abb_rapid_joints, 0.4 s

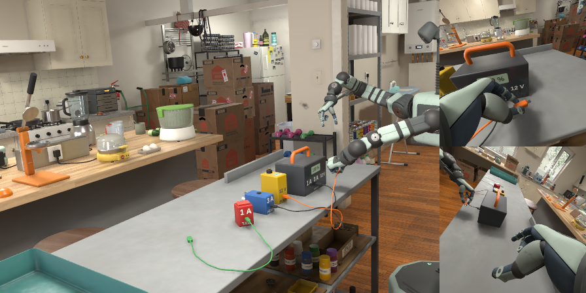R joints 154 76 53 114 66 -17 -42, 455 -301 229, -4 36 -93, 100 8 -1, 43, tips 12 1 104, 13 77 106, 5 37 62, -9 34 56. L joints 96 15 57 45 10 -55 -44, 617 18 84, -45 -47 -76, -72 70 -1, 2, tips 13 -29 104, 13 -48 105, 5 -37 53, -8 -36 46. Torso joints 690. Base. Camera 1584 1510 573, -29 -94 -20, -95 31 -7
T_ROB_R: MoveAbsJ [154.2,75.7,53.1,113.9,65.6,-17.2,-42.4], vmax, fine, tool0;
T_ROB_R: g_MoveTo 43.2;
T_ROB_R: Set_thumb [12.5,1.1,104.5];
T_ROB_R: Set_index [12.7,77.2,105.7];
T_ROB_R: Set_middle [5.3,36.7,62.1];
T_ROB_R: Set_ring [-8.6,34.1,55.6];
T_ROB_L: MoveAbsJ [95.7,14.7,57.5,44.9,9.9,-55.5,-44.3], vmax, fine, tool0;
T_ROB_L: g_MoveTo 1.7;
T_ROB_L: Set_thumb [13.4,-28.6,104.2];
T_ROB_L: Set_index [13.4,-48.3,104.9];
T_ROB_L: Set_middle [5.0,-37.5,52.7];
T_ROB_L: Set_ring [-8.2,-35.9,46.5];
Set_torso [690.4];
Set_base [0.0,0.0,0.0];

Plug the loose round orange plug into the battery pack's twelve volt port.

T_ROB_R: Set_thumb [12.4,1.2,104.5];
T_ROB_R: Set_index [12.8,77.4,105.7];
T_ROB_R: Set_middle [5.3,36.7,62.2];
T_ROB_R: Set_ring [-8.5,34.1,55.7];
T_ROB_L: MoveAbsJ [97.7,20.3,59.5,57.3,11.8,-42.5,-41.1], vmax, fine, tool0;
T_ROB_L: g_MoveTo 0.0;
T_ROB_L: Set_thumb [13.2,-35.9,102.1];
T_ROB_L: Set_index [14.6,-41.2,102.8];
T_ROB_L: Set_middle [5.0,-37.5,52.8];
T_ROB_L: Set_ring [-8.2,-35.9,46.4];
